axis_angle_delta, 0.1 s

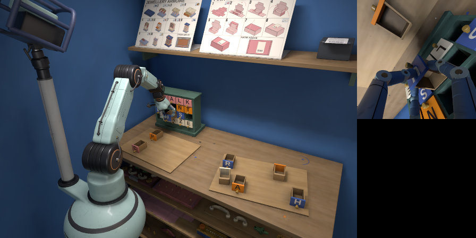R 639 182 157, 33 -1 -94, 94 4 33, 35, tips 0 -10 142, 31 13 146, -30 12 146. Base. Camera -456 -702 871, 72 52 -47, 56 -83 -6

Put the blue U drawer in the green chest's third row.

position: 1.6 0.0 0.0; rotation: 0.93 -0.22 -0.31 0.1; gripper: 2.1; thumb: 0.0 0.3 -0.2; index: -2.4 -0.4 -0.8; middle: 2.4 -0.4 -0.8
base: 0.0 0.0 0.0
